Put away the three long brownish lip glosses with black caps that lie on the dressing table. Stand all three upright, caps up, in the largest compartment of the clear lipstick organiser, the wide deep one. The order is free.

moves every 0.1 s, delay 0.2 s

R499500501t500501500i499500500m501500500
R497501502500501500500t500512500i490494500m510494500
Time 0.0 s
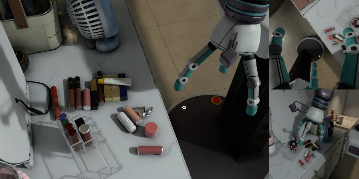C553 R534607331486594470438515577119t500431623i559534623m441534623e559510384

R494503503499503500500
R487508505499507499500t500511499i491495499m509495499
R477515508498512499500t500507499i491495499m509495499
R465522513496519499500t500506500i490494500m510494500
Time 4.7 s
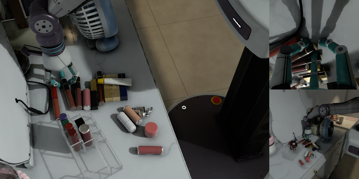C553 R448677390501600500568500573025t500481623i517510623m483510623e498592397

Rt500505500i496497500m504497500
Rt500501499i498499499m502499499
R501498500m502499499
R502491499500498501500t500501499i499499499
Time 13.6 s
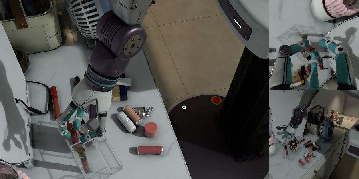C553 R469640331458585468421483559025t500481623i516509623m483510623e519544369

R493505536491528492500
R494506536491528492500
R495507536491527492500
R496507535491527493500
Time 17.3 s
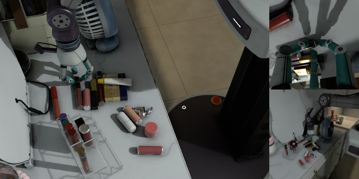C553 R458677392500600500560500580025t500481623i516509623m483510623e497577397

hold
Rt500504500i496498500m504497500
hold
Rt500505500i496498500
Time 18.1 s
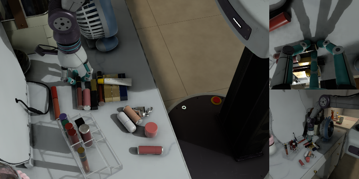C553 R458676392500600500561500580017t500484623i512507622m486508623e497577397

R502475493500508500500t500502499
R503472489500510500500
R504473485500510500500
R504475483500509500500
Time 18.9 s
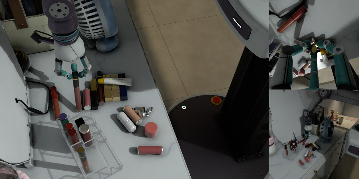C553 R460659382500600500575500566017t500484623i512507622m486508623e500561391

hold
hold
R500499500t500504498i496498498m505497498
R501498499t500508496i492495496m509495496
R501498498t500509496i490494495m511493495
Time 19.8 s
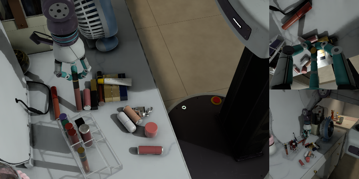C553 R460658380500600500574500567011t500486622i507504620m488507622e501560390

R500480500499493503500m506496497
R501470501499489505500i498499499m506495497
R501463499499485507500
R502467492499478508500
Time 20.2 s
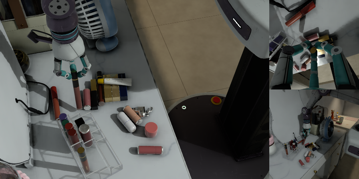C553 R460652378497600499569503572011t500486623i508505621m488507623e504553390

R504476485500473508500
R506485479501470508500t500506497m507495496
R507490476502469508500t500507497i496498498m508494496
R508493474502469509500t500508496i495497497m509493495
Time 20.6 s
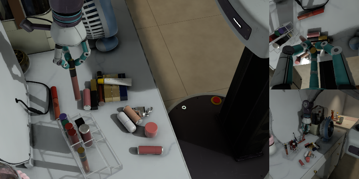C553 R461639374486599496541510591011t500486622i508505621m488507623e510542388

R509495474502470509500m509493495
R510496474503470509500m509493495
R511496474503470509500m509493495
R512496474503470509500m509492495
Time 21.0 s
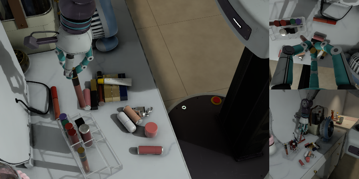C553 R464637363476597490495509599010t500486622i507504620m488507623e514538383

R512496474504470509500m509492495
R513496474504470510500m509492495
R514496474504470511500m509492495
R514496475504471511500m508492495
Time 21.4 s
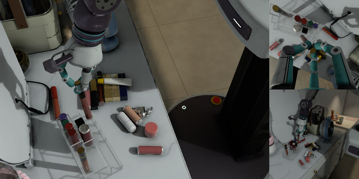C553 R469635350469593482447498585010t500486622i507504620m488507623e518536378

R515496475504471511500m508492495
R515497472505471512500m508492495
R515498469504471512500m508491495
R513500465504475510500m508491495
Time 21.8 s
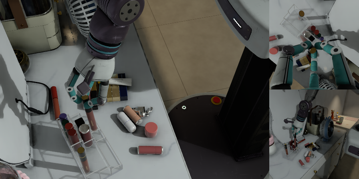C553 R474634340463589475421484559010t500486622i507504620m488507623e522535373

R510501463503480507500m508491495
R506502469501487504500i498498499m507492496
R503502478500494501500i497498498m508491494
R501501489t499507497i498499499m507492495
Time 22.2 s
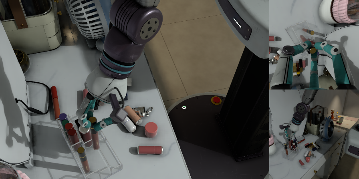C553 R478634325462586466409471529010t500486622i507504620m488507623e525538367

R501500496t500506498i500499500m505493497
R501500501499500500500m505493497
Rm505493497
R500499502m505493496
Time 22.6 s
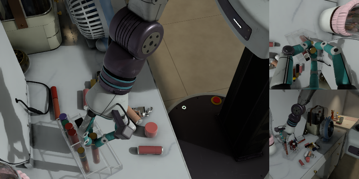C553 R479635321463586465408471526011t500486623i508504621m488507623e525539365

Rm506493496
Ri499499499m506493496
Rm505493497
R499499502i499499499m505493497
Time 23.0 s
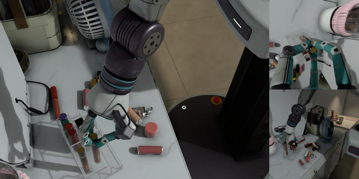C553 R479635321463586465408471526011t500486623i508505621m488507622e525539365

Rm506493497
Rm506493496
R500499502t499506497m506493496
Rt499506497m506493496
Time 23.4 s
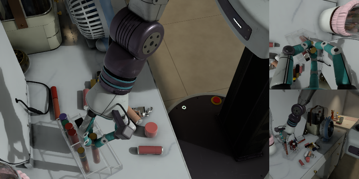C553 R478635321463586465408471526011t500486623i508505621m488507623e525539365

R500503503501500499500t499506497m506493496
R501512503502500497500t499506497m506493496
R501521503503500497500t499506497m506493496
R500528502m506492496
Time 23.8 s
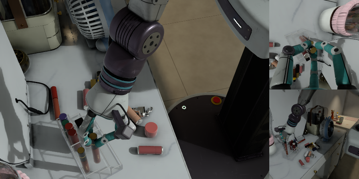C553 R479636321464587466408471526011t500486623i508505621m488507623e524541365

R499529502t499507497i498499499m506492496
R500527502t499507497m506492496
R500521502t499507496i497498498m507492495
R500514502t499508496m507491495
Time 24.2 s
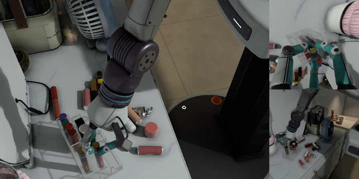C553 R479648321466588468407473525011t500486622i508505621m488507623e521550361

R501508502t499508496m507491495
Rt499508497m507491496
Rt499507497m507491496
Rt499508496i497498498m508491495
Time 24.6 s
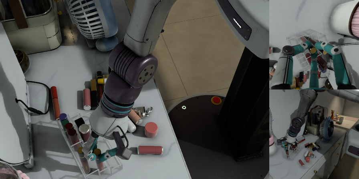C553 R479654322466588468407473525011t500486622i508504620m488507622e520553360

Rt499508496m508490494
Rt500504498i498499499m504495497
R499499501t500500501i500500501m500500501
Rt500498500i502501500m498501500
Rt500496500i504502500m497502500
R500499502
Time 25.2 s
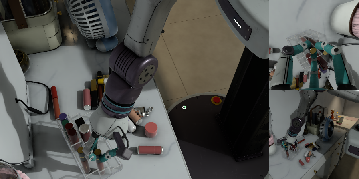C553 R479654322466588468407473525013t500485623i508505621m487508623e520553360

hold
Ri504502501m498501500
Rt500499500i504502502
R500493501i504503502
R500484501i504502502
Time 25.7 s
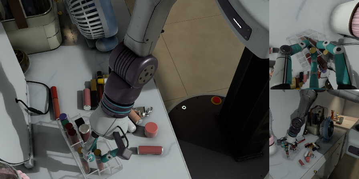C553 R479654322466588468407473525020t500482623i512507621m484509623e520553361

R500475504499502499500
R499470509499505498500t500499501
R497473517497511497500
R496483526494519495500
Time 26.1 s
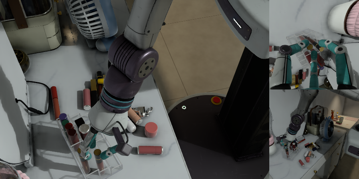C553 R479646322465588468408474527024t500481623i516509623m483510623e522546363

R495494534492526493500
R494501537491529492500
R495505538491530492500
R497507539491530493500
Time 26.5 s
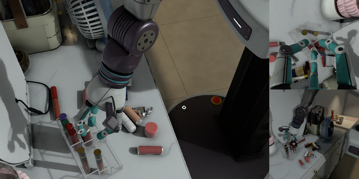C553 R477641335463588471421487560025t500480624i517510623m483510623e521540369

R498507539491530493500
R499506539490530494500
R500506538490530494500
R502507538491530493500
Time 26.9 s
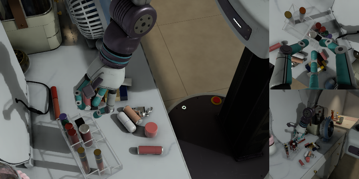C553 R476643348461589475450502586025t500480624i517510623m483510623e517539375

R502509537492530492500
R502512537493530491500
R501515537495529489500
R501518537497529486500
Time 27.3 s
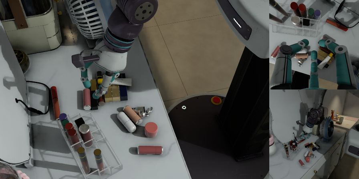C553 R477648365461590482498518598025t500480624i517510623m483510623e513540382

R500522535499528484500
R499525534500526482500
R499525532502524482500
R499524529502522482500
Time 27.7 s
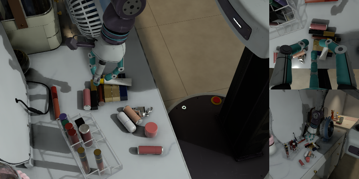C553 R477656377475596492537517591025t500480624i517510623m483510623e507547388

R500520523502517485500
R500513515502510490500
R501506508501505495500
hold
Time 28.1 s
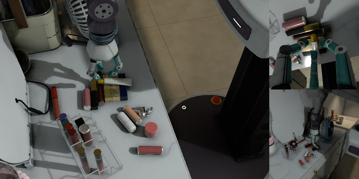C553 R477666388499600500564501576025t500480624i517510623m483510623e502556393

R501500502
hold
hold
hold
hold
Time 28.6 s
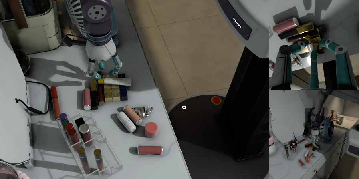C553 R478666389500600500566500575025t500480624i517510623m483510623e501557394

R501500500
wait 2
R500500502
R496502507
R493505514
R491508519
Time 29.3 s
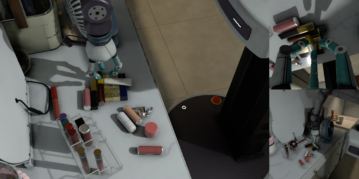C553 R477667389500600500566500575025t500480624i517510623m483510623e501557394

R491510519
R494513513
R498515506
R500515502
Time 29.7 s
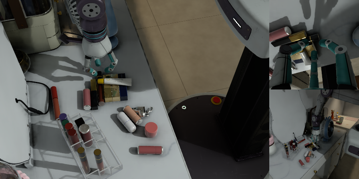C553 R474671396500600500566500575025t500480624i517510623m483510623e499562399

R500513501
R501508501
hold
hold
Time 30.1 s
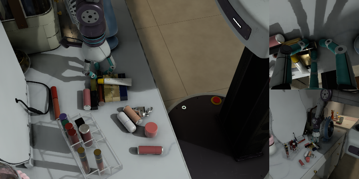C553 R473677397500600500566500575025t500480623i517510623m483510623e498567400

Rt500506500i496498500m503498501
hold
Ri496498500m504498500
Rt500502499i498499499
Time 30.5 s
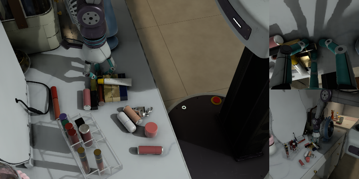C553 R473677397500600500566500575022t500482624i515509623m484509623e498567399

R499500501500499500500m502499499
R495500500
R490499499
R488497498
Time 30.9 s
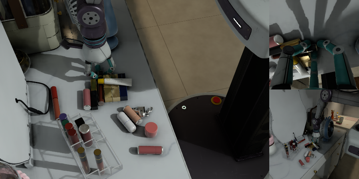C553 R473677397500600500565500576017t500485623i512507622m486508623e498568399

R489495497
R494488496
R499480495500501500500
R502475492500502500500
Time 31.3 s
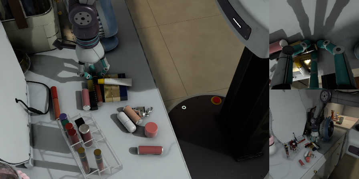C553 R468675395500600500565500576017t500485623i512507622m486508623e498568399

R504473489500503500500
R506473485500503500500
R506476483500503500500
R506481484
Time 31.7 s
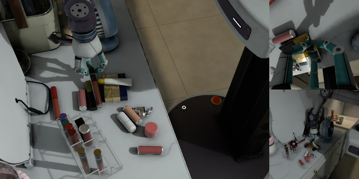C553 R469665391500600500567500574017t500485623i512507622m486508623e501558396

R505485487
R503492492
R501497498
hold
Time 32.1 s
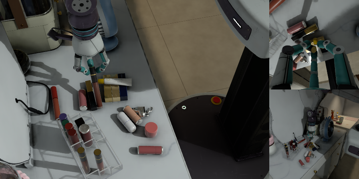C553 R471657384500600500569500573017t500485623i512507622m486508623e503553392

hold
R501499500t500502499i498499500m502498499
R501498499t500506498i494497498m507495497
R502497498500499500500t500509496i490494495m511493494
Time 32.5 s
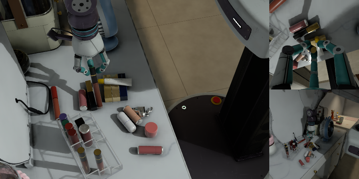C553 R471657384500600500569500573017t500485623i512507622m486508623e503553392

R502497497
R502497496500498500500t500509496m511493494
R502495496500498500500
R502489497499496501500t500506498i499499500m507495497
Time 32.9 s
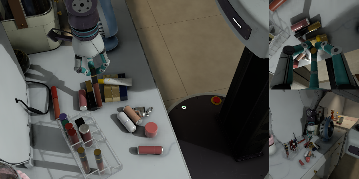C553 R471656382500600500568500574011t500487622i507504620m488507622e504552391

R502482498499494503500m507495497
R503472498499490505500m507495497
R503464496499486506500i498499499m507494496
R502466490499480508500m507494496
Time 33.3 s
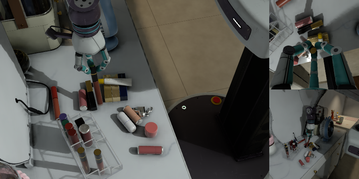C553 R472647380495600499558504581011t500487623i508504621m487507623e507545390

R502474483500475509500i497498498m508493495
R502483479500472508500t500508496i496497497m509493494
R503489478501471508500i495497497m510492494
R503493477501471508500m510492494
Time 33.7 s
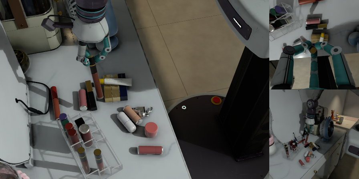C553 R472638374485599495529509595011t500487623i507504620m488507622e514535389

R504495476502471509500m510492495
R505496475502471509500t500508496m510492494
R506496475502472509500i496498498m510492494
R506496475502472510500m510492494
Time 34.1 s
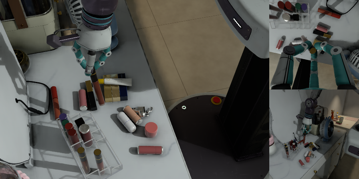C553 R473635364476596489486508599010t500487623i507504620m488507623e518533384

R507496475503471510500m510491494
R508496475503472510500m509491494
R509496475503472511500m509491494
R509496475504472511500m509491494
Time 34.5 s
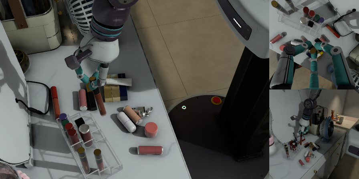C553 R476634353468593482446498584010t500487623i507504620m488507622e521532379

R508496474504472511500m509491494
R506497473504473512500m509491494
R503498473504475511500m509491494
R494500474503482509500m509491494
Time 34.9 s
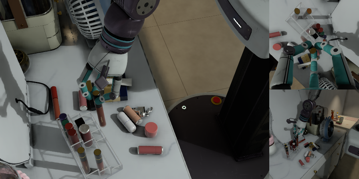C553 R478632341462588473419482556010t500487623i507504620m488507622e524532375

R485502478501489506500t500507497i498498499m507492496
R483502484t500506497i500499500m506492496
R485501490t500507497i498498499m507491496
R492501496t500508496i497498498m508491495
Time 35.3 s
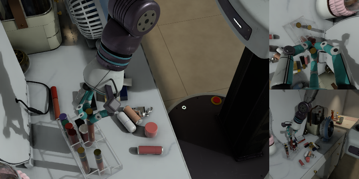C553 R473633331460586468412473539011t500487623i507504621m487507623e523536371

R497500500m508491495
Ri497498498m508491494
Ri498498498m508491494
Rm508491495
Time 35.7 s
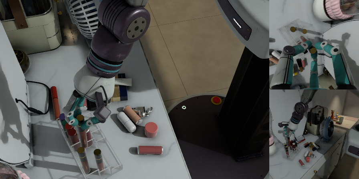C553 R471634330459586468412473539010t500487623i507504620m487507623e522538370

Ri498498499m508491495
R500499502500500500500i498498499m508491495
R500499503i498498499m508490495
Rm508490495
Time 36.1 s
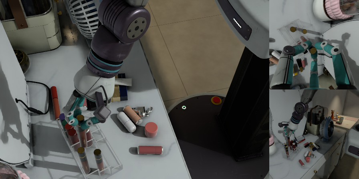C553 R471633330459586468412473539011t500487622i507504621m487507622e522538370

Rm508490495
Rm508490495
Rm508490495
R500503502500501499500m508490495
R499512503501503496500m508490495
R499521503501503496500m508490495
